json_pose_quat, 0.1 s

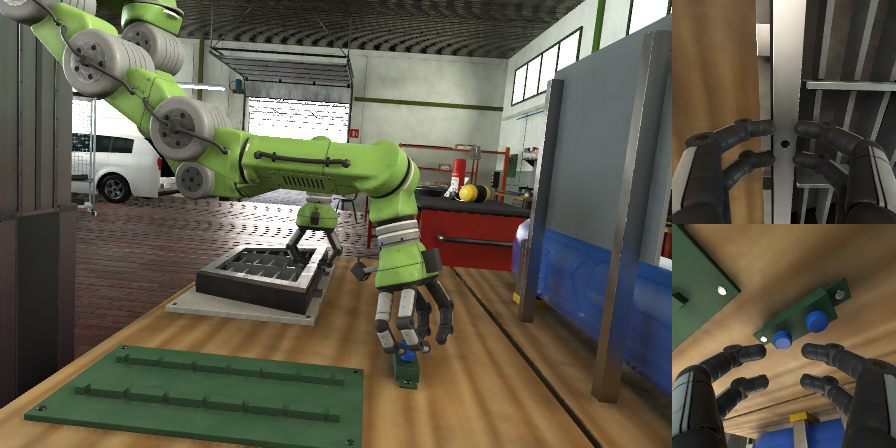R 725 -338 43, 28 -19 -94, 55 83 0, 34, tips 19 -25 131, 18 25 131, -18 25 131, -18 -25 131. L 521 103 49, -1 0 -100, -100 -1 1, 17, tips 18 17 130, 18 -16 130, -18 -16 130, -18 17 130. Base. Camera 633 -995 288, -6 99 -12, 99 7 8
{"right": {"position": [0.725, -0.338, 0.043], "rotation": [0.165, 0.283, 0.943, -0.051], "gripper": 0.034, "thumb": [0.019, -0.025, 0.131], "index": [0.018, 0.025, 0.131], "middle": [-0.018, 0.025, 0.131], "ring": [-0.018, -0.025, 0.131]}, "left": {"position": [0.521, 0.103, 0.049], "rotation": [0.002, 0.710, -0.704, -0.002], "gripper": 0.017, "thumb": [0.018, 0.017, 0.130], "index": [0.018, -0.016, 0.130], "middle": [-0.018, -0.016, 0.130], "ring": [-0.018, 0.017, 0.130]}, "base": [0.000, 0.000, 0.000]}

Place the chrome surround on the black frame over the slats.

{"right": {"thumb": [0.019, -0.024, 0.131]}, "left": {"position": [0.520, 0.104, 0.048], "rotation": [0.010, 0.710, -0.704, -0.008], "gripper": 0.003, "thumb": [0.018, -0.002, 0.116], "index": [0.018, 0.013, 0.110], "middle": [-0.018, 0.013, 0.110], "ring": [-0.018, -0.013, 0.108]}}
